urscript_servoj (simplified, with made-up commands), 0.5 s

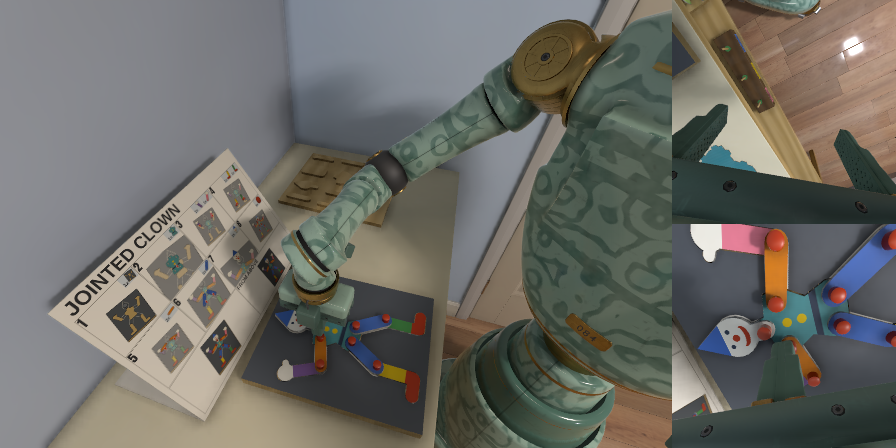R joints 35 35 -33 100 93 -132 44, 456 -264 57, 0 -1 -100, -62 78 0, 0. L joints 107 32 -111 115 -114 86 -124, 412 119 178, 0 0 -100, 0 100 0, 110. Torso joints 337. Base. Camera 596 7 603, -39 -61 -69, -85 53 1
right: servoj([0.6140, 0.6071, -0.5826, 1.7537, 1.6185, -2.3053, 0.7764])
right: rq_move(255)
left: servoj([1.8589, 0.5664, -1.9323, 2.0061, -1.9926, 1.5048, -2.1676])
left: rq_move(0)
set_torso([0.337])
set_base([0.000, 0.000, 0.0000])

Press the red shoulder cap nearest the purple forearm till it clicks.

right: servoj([0.5841, 0.5604, -0.5677, 1.7178, 1.5399, -2.2742, 0.7298])
left: servoj([1.8570, 0.5630, -1.9325, 1.9990, -1.9905, 1.5046, -2.1717])
